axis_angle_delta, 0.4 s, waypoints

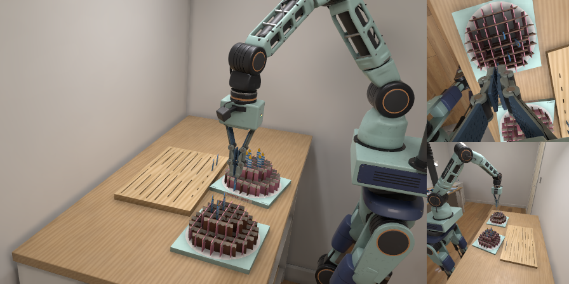R 398 333 210, 1 0 -100, 100 -8 1, 1. Base. Camera 212 1281 669, 24 -90 -37, -96 -28 6

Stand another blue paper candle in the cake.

position: 0.1 0.3 -3.3; rotation: -0.16 0.79 -0.59 0.8; gripper: 0.0
base: 0.0 0.0 0.0
